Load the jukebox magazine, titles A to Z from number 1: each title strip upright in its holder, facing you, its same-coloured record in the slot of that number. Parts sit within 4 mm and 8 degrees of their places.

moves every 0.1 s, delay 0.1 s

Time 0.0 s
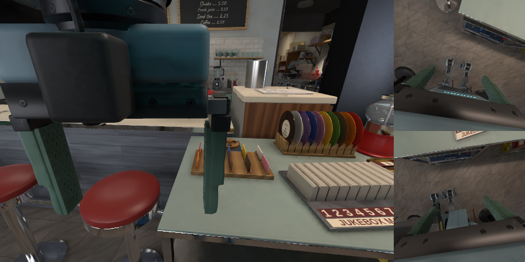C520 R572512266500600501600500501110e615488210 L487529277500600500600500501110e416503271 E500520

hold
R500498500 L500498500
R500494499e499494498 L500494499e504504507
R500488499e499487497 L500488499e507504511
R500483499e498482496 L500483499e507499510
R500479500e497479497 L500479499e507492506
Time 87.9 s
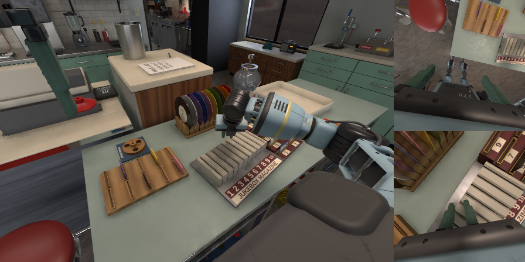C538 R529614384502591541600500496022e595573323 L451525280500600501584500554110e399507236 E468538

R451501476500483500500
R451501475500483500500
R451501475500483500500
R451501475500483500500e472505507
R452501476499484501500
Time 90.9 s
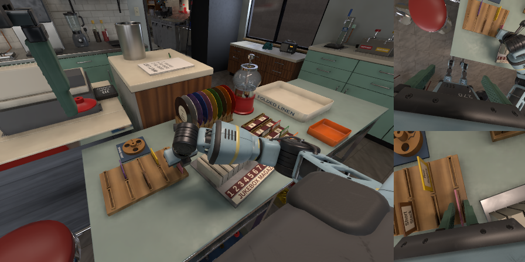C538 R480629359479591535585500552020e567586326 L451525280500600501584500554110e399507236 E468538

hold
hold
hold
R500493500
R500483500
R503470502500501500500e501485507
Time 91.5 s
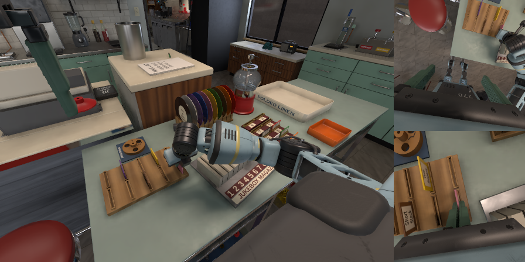C538 R480628359479591535585500552003e567586326 L451526280500600501584500554110e399507236 E468538

R508461505500503500500
R521465513500509500500
R536476521501516500500
R545487527501520501500
R549494529501521501500
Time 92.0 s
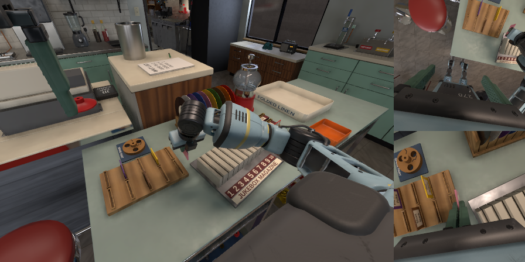C538 R489611365484591538592500540003e572579329 L451526280500600501584500554110e399507236 E468538

R550497530502522500500e527491496
R551497530502522499500e525490496
R551496529501522499500e522491495
R551496529501522500500e519492495
R550496529502522500500e517492496
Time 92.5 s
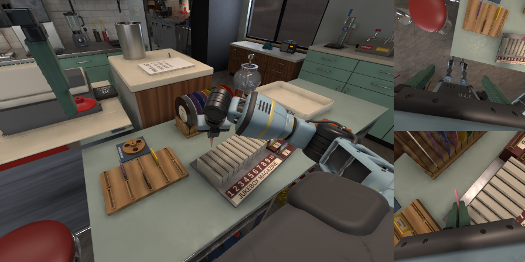C538 R514609379498590544600500505003e586574327 L451525280500600501584500554110e399507236 E468538

R550498528502522499500
R550496529502522499500
R550496528502522499500
R551497528501522499500
R551496528501522499500
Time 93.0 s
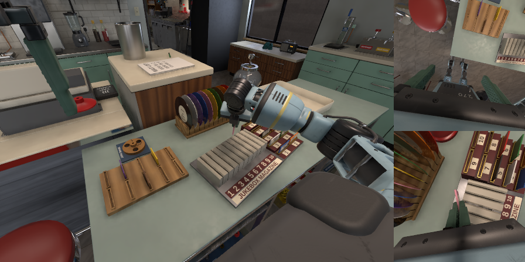C538 R544607396519589542592500460003e593571325 L451525280500600501584500554110e399507236 E468538

R550497528502522499500
R548500526502521499500e495493504
R540511522502518499500
R531522517501513499500
R517526509500507499500
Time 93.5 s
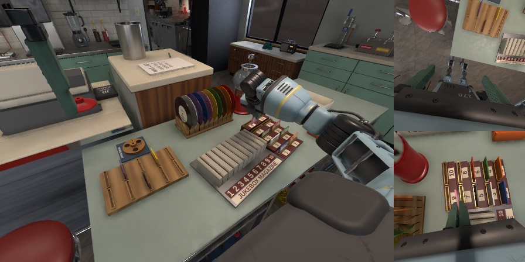C538 R570608410534588533569500428003e591568326 L451525280500600501584500554110e399507236 E468538

R506519504
R500510501
R500503500501500500500
hold
R500500500
